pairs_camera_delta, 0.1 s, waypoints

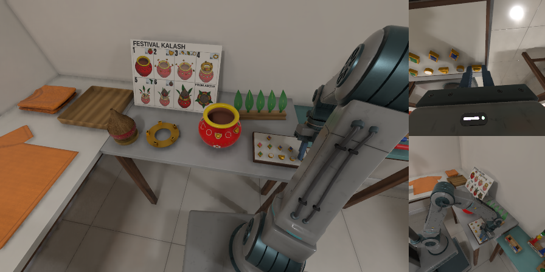R 376 79 613, -7 90 42, 99 13 -11, 22. Base. Camera 557, 0 -64 -77

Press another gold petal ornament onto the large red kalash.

position x=-4 y=-14 z=-14 rotation rx=+0.1 ry=-0.1 rz=+0.0 grip=-6 | base forward=+0 left=+0 turn_left=+0.0
